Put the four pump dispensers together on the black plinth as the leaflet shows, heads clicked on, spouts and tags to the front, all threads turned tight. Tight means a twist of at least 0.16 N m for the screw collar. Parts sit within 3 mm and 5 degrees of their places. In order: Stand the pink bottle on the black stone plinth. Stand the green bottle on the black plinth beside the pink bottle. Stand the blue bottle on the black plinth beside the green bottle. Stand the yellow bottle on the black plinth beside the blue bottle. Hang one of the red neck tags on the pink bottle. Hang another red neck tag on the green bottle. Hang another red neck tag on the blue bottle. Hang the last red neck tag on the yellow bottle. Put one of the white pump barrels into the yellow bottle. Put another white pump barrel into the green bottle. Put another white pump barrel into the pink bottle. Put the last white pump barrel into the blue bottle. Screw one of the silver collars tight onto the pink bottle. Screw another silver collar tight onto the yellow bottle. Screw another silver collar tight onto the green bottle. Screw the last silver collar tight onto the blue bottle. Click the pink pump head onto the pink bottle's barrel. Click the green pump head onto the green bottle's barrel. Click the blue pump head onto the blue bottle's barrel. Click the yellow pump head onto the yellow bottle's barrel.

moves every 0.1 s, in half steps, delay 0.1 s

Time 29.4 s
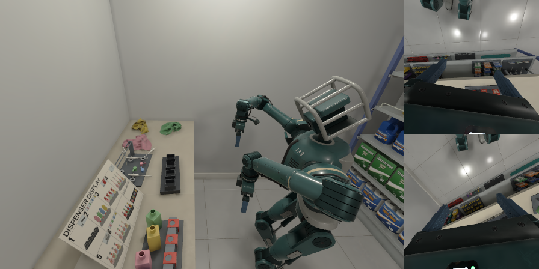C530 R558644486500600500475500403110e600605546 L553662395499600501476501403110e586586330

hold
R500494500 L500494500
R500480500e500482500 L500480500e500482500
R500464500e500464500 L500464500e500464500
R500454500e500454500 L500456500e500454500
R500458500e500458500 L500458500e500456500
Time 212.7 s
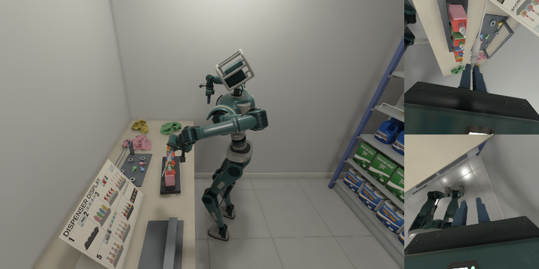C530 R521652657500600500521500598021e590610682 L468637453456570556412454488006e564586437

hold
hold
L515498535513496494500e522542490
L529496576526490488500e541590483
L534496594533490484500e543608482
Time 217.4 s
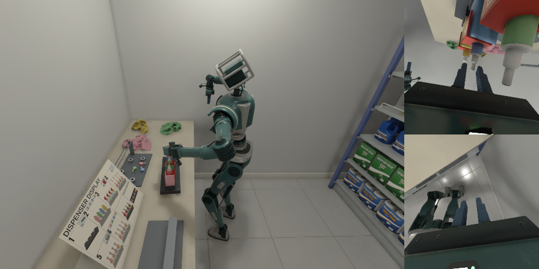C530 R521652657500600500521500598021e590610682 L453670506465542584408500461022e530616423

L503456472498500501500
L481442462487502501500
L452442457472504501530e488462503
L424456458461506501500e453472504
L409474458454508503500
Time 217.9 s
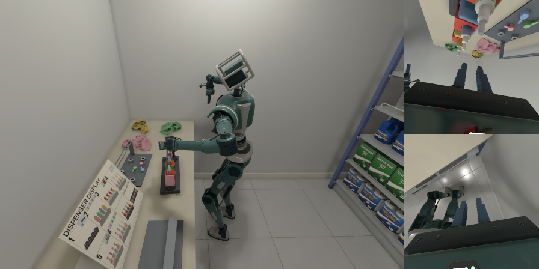C530 R521652657500600500521500598021e590611682 L447658497466553578407494464027e532610423

L402490458450512503500
L398500456446514501500
L398510456443514500500
L402522454442516499500
L411542457443518496500
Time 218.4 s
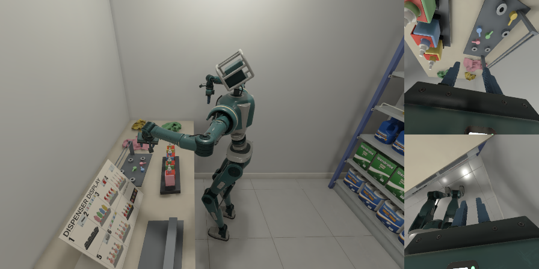C530 R521652657500600500521500598021e590611682 L422657486473583549404480482052e507614427

L423562461444520493500
L441582467444520491500
L457594473446522489500
L466600477450522489500e443530555
L470600479454520487500
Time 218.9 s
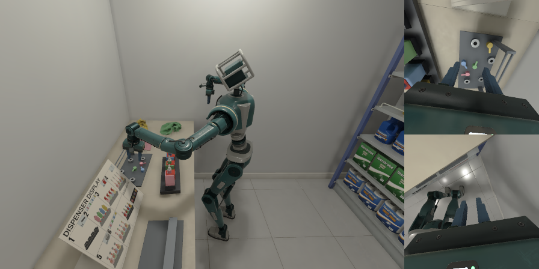C530 R521652657500600500521500598021e590611682 L405677476487599507401486508052e483630442

L473598479459518488500
L478596483466518488500
L486578490479512492500
L493554497489506498500
L499528498
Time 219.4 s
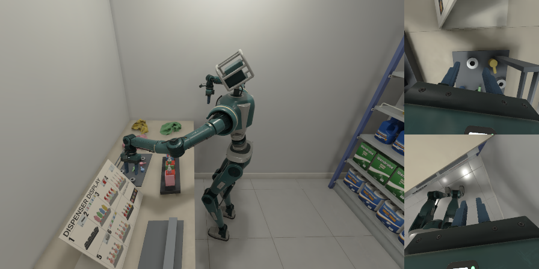C530 R520652657500600500521500598021e590611682 L400700472496598480402500521052e472638457

hold
hold
hold
hold
L496518500503502501500
L493536500506502501500
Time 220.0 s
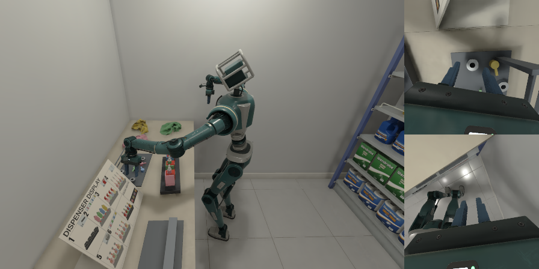C530 R521652657500600500521500598021e590611682 L399702472495598480402500522052e472640457

L496548500
L497546499
L498538501501500502500
L500526500
L500512500
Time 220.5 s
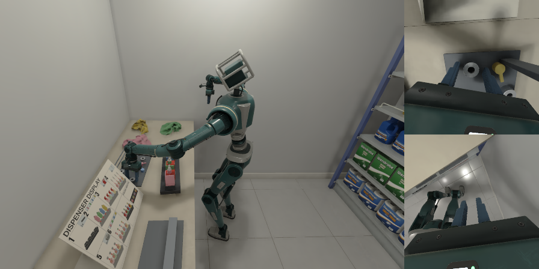C530 R521652657500600500521500598021e590611682 L398713472494598482403498523052e471644460

hold
hold
L501500502500500500473
hold
hold
hold
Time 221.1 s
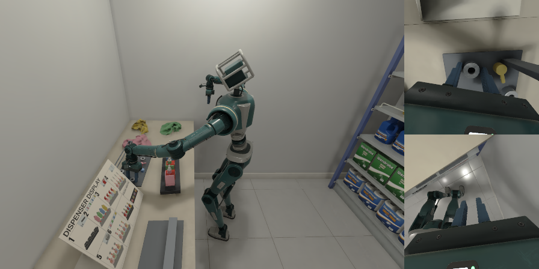C530 R521652657500600500521500598021e590611682 L398714472494598482403498523038e471644460

hold
hold
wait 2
L502472499
L506440498500500500504
L517412496500502500500
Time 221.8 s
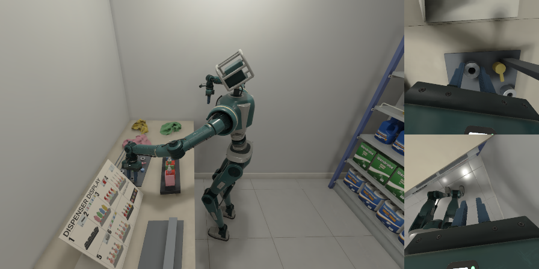C530 R520652657500600500521500598021e590611682 L399711472494598482403498523032e472643459

L528400496
L536394494499504498500
L538392492499504498500
L541394493499504498500
L545396493499504498500
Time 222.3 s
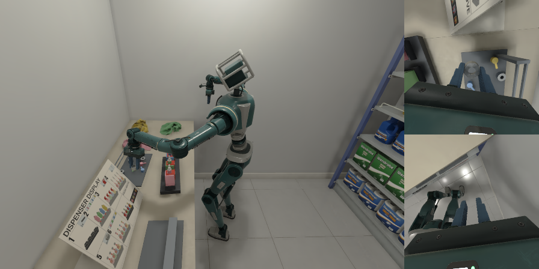C530 R521652657500600500521500598021e590611682 L407684471493598482403498526032e477634449

L561406492501504497500
L578424488501506497500
L595450485499506498500
L606474484499504498500
L612492483501504497500
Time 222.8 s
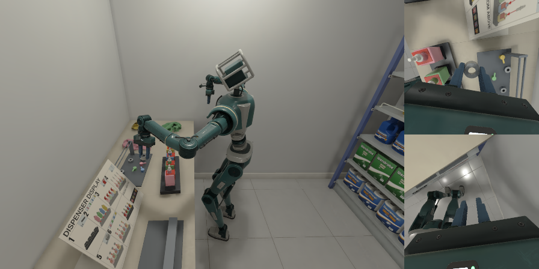C530 R521652657500600500521500598021e590611682 L427664468492598481405498531032e489625437

L615498484501506497500
L617500482
L617500482501504497500e605450471
L614502482501504497500e609458478
L604502484
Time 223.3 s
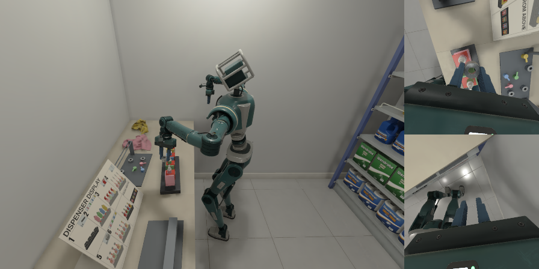C530 R521652657500600500521500598021e590611682 L457663463492598480406499535032e514612425

L560510486502502499500
L513516487
L490512492
hold
hold
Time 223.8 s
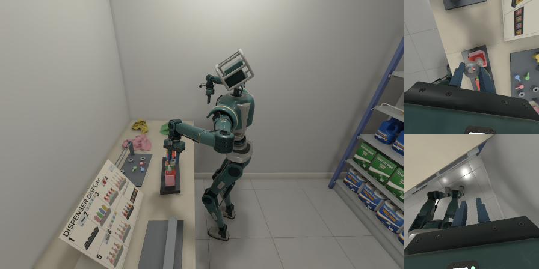C530 R520652657500600500521500598021e590610682 L466666460492598481407500536032e528607424

hold
hold
hold
L484502501
L471506502503500501500
L468506502
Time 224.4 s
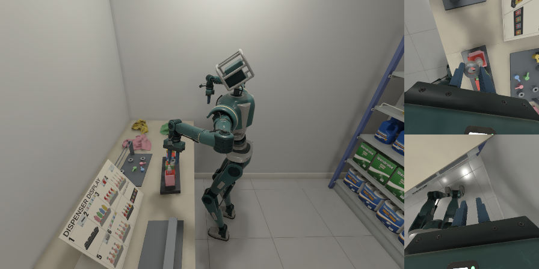C530 R521652657500600500521500598021e590610682 L465666460492598481407500536032e527607424

L477506501501500502500
L488512500
L496520500
L500530500
L500536500
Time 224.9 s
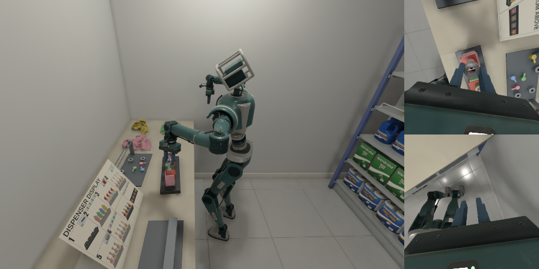C530 R521652657500600500521500598021e590610682 L460669461492598482407499536032e523609424

L500532500
L500524500
hold
L501504502
hold
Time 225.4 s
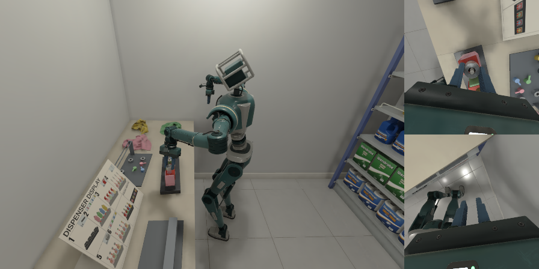C530 R521652657500600500521500598021e590610682 L460676461492598482407499536032e522608424

L500500500
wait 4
L497500499501500502500
hold
hold
L500504500
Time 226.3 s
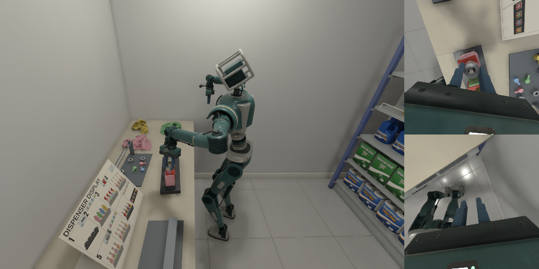C530 R521652657500600500521500598021e590610682 L460676461491598482407498536032e522608424

L500508500
L502510499
L502512499
hold
hold
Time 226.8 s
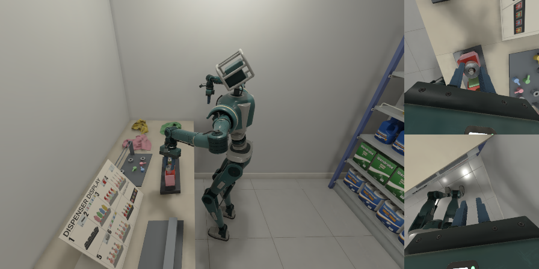C530 R521652657500600500521500598021e590610682 L460676461490598482407497536032e522608424

L500504500
L500496500
L500494500
hold
hold
hold
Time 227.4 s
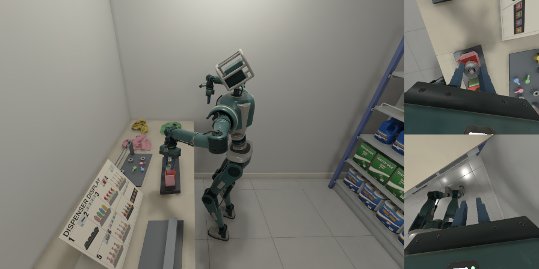C530 R521652657500600500521500598021e590610682 L460676461491598482407498536032e522608424

hold
L501500502
hold
L501500502499500498500
hold
L500504500
L502508499
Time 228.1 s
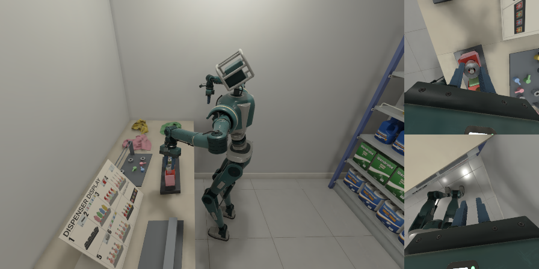C530 R521652657500600500521500598021e590610682 L460676461492598482407499536032e521608424

L502512499
L500510500
L500508500
hold
hold
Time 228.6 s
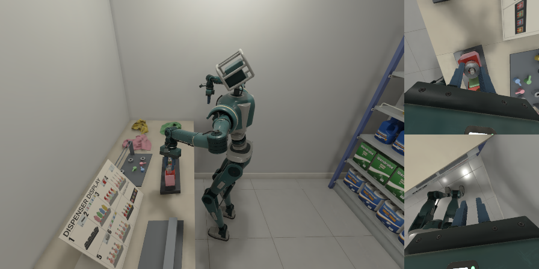C530 R521652657500600500521500598021e590610682 L460677461491598482407498536032e521608424

L500500500
L500492500
hold
L500494500
hold
hold
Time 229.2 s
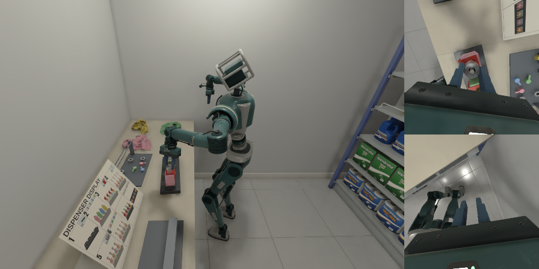C530 R521652657500600500521500598021e590610682 L460676461492598482407499536032e522608424

hold
L499500498
L498500497
L497500495
L497502495
hold
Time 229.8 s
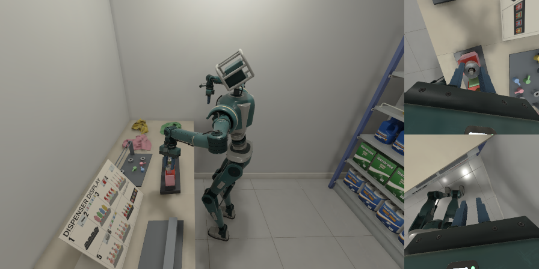C530 R521652657500600500521500598021e590610682 L460676460492598482407499536032e522608424

L500500500
L502500503
L503500505
hold
L502500503
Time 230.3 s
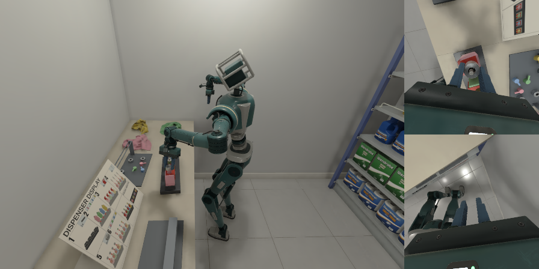C530 R521652657500600500521500598021e590610682 L460676460492598482407499536032e522608424

L501500502
hold
hold
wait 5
L500500500501500502500
L500504500
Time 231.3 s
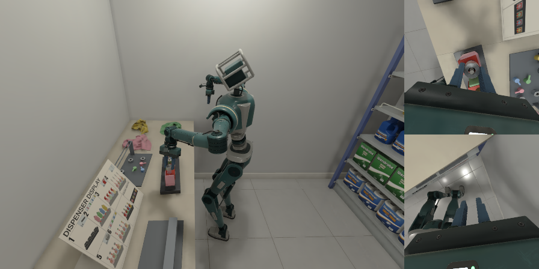C530 R521652657500600500521500598021e590610682 L460676461491598482407498536032e521608424

L500508500
L500510500
L500508500
L500506500
L500502500
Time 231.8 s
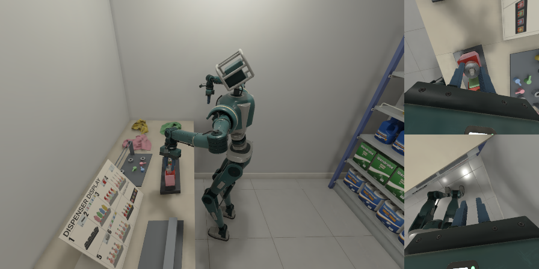C530 R521652657500600500521500598021e590610682 L460678461491598482407498536032e522608424

hold
hold
L500504500500500500506
L500510500
L500512500
L500510500500504500500
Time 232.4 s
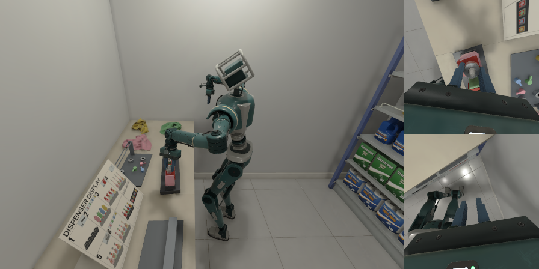C530 R521652657500600500521500598021e590610682 L460679461491598482407498536032e521608424

L500506500500522500500e509502499
L500506500500542500500
L500506500502556499500
L500506500502560499500
L500506500500562500500
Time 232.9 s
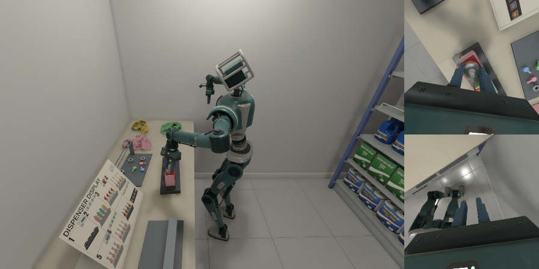C530 R521652657500600500521500598021e590611682 L460679461486598486422498563032e524607424

L500506500500566500500
L500506500500568500500e523494499
L498506501500570500500
L498508501500572500500
L498508501500574500500
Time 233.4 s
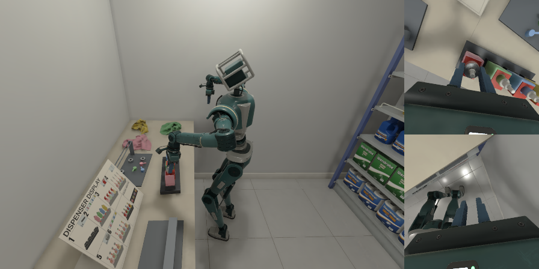C530 R521652657500600500521500598021e590610682 L460679461479598495472499596032e530605424

L500508500500576500500e513502501
L500508500500576500500
L498508501502578499500
L499508503499580498500
L499508503499580498500
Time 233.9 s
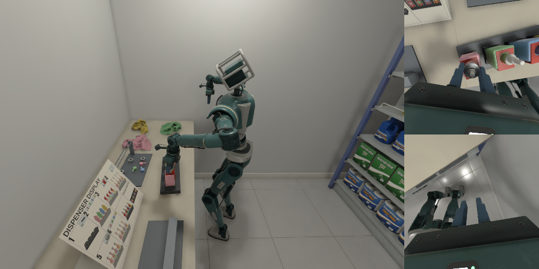C530 R521652657500600500521500598021e590610682 L460679461480598509539500592032e534604424

L501508502500580500500e496514498
L501508502500582500500
L499508503500582500500
L499508503499582498500
L499508503499582498500
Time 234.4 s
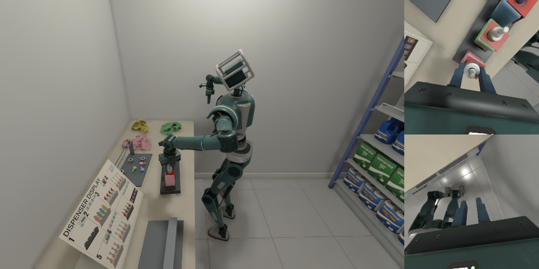C530 R521652657500600500521500598021e590611682 L460679461490598518590501544032e532606424

L501508502500582500500
L501508502500582500500e471518499
L501506502500582500500e471522499
L499506503500580500500
L501506502500578500500
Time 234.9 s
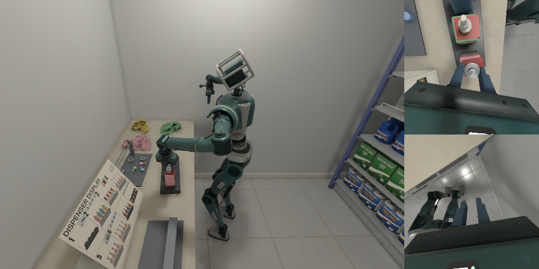C530 R521652657500600500521500598021e590610682 L460680461504598519596502472032e526610424

L501506502500578500500
L501506502500576500500
L501506502500576500500
L501506502500574500500
L501506502500572500500
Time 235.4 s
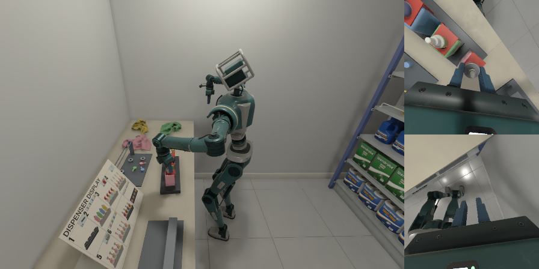C530 R521652657500600500521500598021e590610682 L460680461515598511556501417032e519612424

L501506502501568502500
L501506502501566502500
L499504503500566500500
L499504503500562500500e491510501
L500504500502558499500
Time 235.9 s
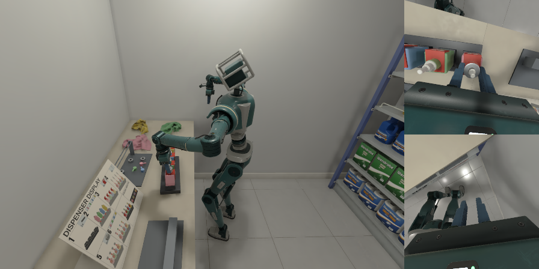C530 R521652657500600500521500598021e590610682 L460680461518598500500500400032e515613425

L500504500502554499500
L501504502500534500500
L501504502500514500500
hold
hold
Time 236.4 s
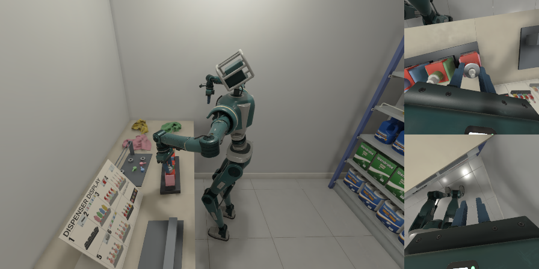C530 R521652657500600500521500598021e590611682 L460680461517598494470500405032e513614425

L501504502500500500514
hold
hold
hold
L500500500501496502500
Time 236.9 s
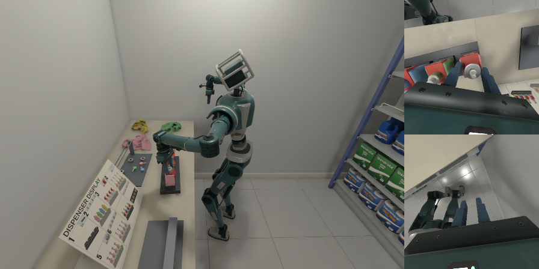C530 R521652657500600500521500598021e590611682 L460681461517598494470500405046e513614426

L500498500501470502500
L500494500501442502500
L500496500502424503500
L500498500500418504500
L500500500499412503500e523496495
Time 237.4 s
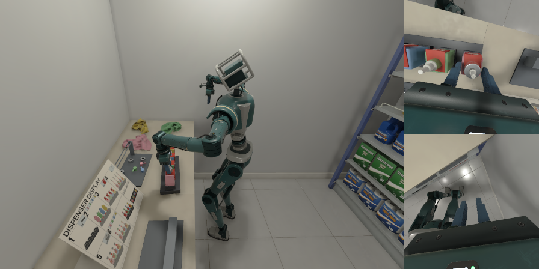C530 R521652657500600500521500598021e590611682 L460680461516599503513501401046e516613425

L498500501498408504500
L498502501498404504500
L501502502498402504500
L500500500498400504500
L500500500497396502500e525496498
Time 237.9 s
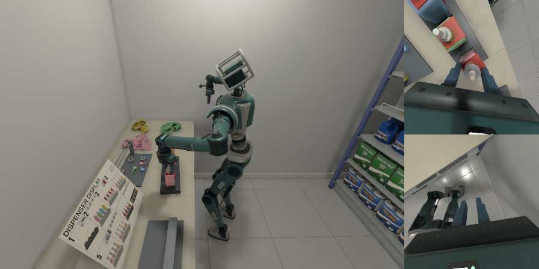C530 R521652657500600500521500598021e590610682 L460680461506599512584502445046e522610424

L498500501496394500500
L497500499496394500500
L499502498496392500500
L500500500494392499500
L500500500496392498500e503498501
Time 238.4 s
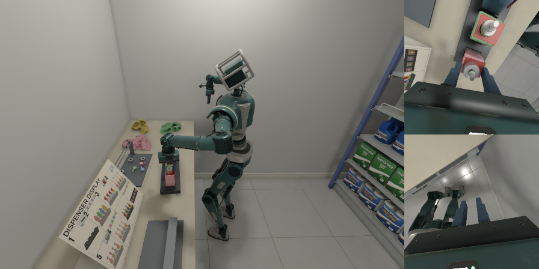C530 R521652657500600500521500598021e590610682 L460680461495599510592501538046e527608424

L500500500498392497500
L499500498498392497500
L500500500498396497500
L500502500500398496500e488504500
L500502500500400496500
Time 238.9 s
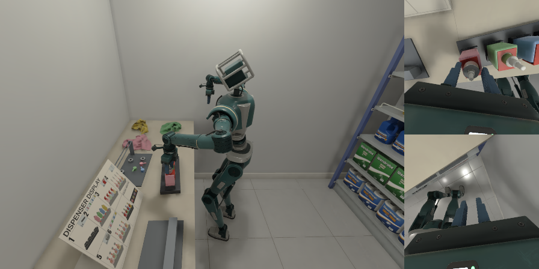C530 R521652657500600500521500598021e590611682 L460680461493600502521500598046e527607424

L499500498500402496500
L500500500501406494500
L503500501502410496500
L502500499502414496500e496506500
L500500500502418496500
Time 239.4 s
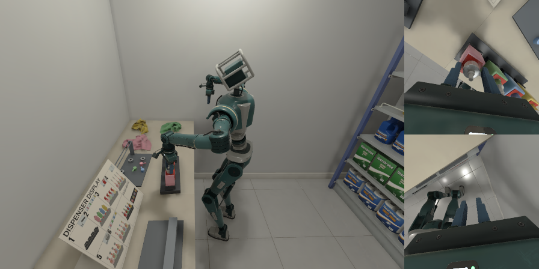C530 R521652657500600500521500598021e590610682 L460680461497600500439498579046e524607424

L498500501502428499482
L500500500502456499500
hold
L502500499500498500500
hold
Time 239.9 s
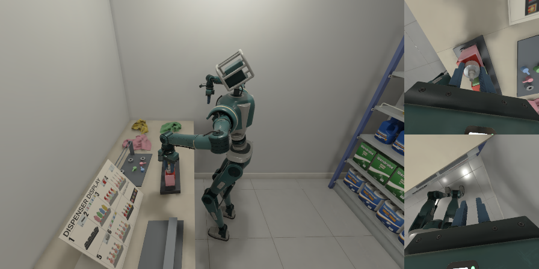C530 R521652657500600500521500598021e590611682 L460680461499600501412498548033e523608424

hold
L500500500500506500500
L500502500500530500500
L500502500500558500500
L500502500500574500500
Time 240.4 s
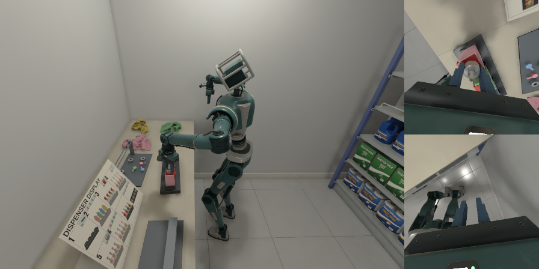C530 R521652657500600500521500598021e590611682 L460680461498600501420498560033e524608424

L500502500500582500500e497510499
L500502500500586500500
L498502501500590500500
L498502501500594500500
L498502501500598500500
